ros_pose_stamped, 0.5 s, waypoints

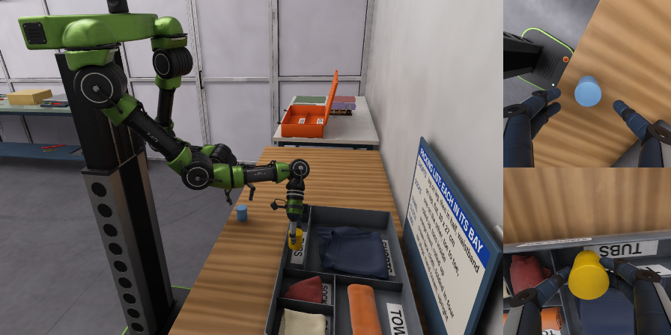R 604 -62 126, 0 0 -100, -1 100 0, 39, tips 0 -28 145, 12 26 146, -12 29 146. L 334 186 106, 0 0 -100, 90 43 0, 76, tips 0 47 145, 12 -46 147, -12 -46 147. Base. Camera 714 -1016 849, -23 88 -42, 97 24 -5
right_pose: {position: {x: 0.6043, y: -0.0620, z: 0.1261}, orientation: {x: 0.004, y: -1.000, z: 0.001, w: 0.001}}
right_gripper: {position: 0.0386}
right_thumb: {thumb_x: 0.0000, thumb_y: -0.0282, thumb_z: 0.1448}
right_index: {index_x: 0.0115, index_y: 0.0256, index_z: 0.1457}
right_middle: {middle_x: -0.0115, middle_y: 0.0294, middle_z: 0.1461}
left_pose: {position: {x: 0.3336, y: 0.1862, z: 0.1058}, orientation: {x: 0.534, y: 0.845, z: -0.001, w: 0.000}}
left_gripper: {position: 0.0755}
left_thumb: {thumb_x: 0.0000, thumb_y: 0.0469, thumb_z: 0.1454}
left_index: {index_x: 0.0115, index_y: -0.0457, index_z: 0.1468}
left_middle: {middle_x: -0.0115, middle_y: -0.0457, middle_z: 0.1465}
base: {forward: 0.0000, left: 0.0000, turn_left: 0.000}

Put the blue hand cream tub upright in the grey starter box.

right_pose: {position: {x: 0.6048, y: -0.0620, z: 0.0778}, orientation: {x: 0.010, y: -1.000, z: 0.001, w: -0.001}}
right_gripper: {position: 0.0241}
right_thumb: {thumb_x: 0.0000, thumb_y: -0.0105, thumb_z: 0.1400}
right_index: {index_x: 0.0115, index_y: 0.0144, index_z: 0.1427}
right_middle: {middle_x: -0.0115, middle_y: 0.0114, middle_z: 0.1413}
left_pose: {position: {x: 0.3337, y: 0.1862, z: 0.0793}, orientation: {x: 0.534, y: 0.845, z: -0.001, w: 0.000}}
left_gripper: {position: 0.0759}
left_thumb: {thumb_x: 0.0000, thumb_y: 0.0472, thumb_z: 0.1454}
left_middle: {middle_x: -0.0115, middle_y: -0.0460, middle_z: 0.1465}
base: {forward: 0.0004, left: -0.0001, turn_left: 0.000}
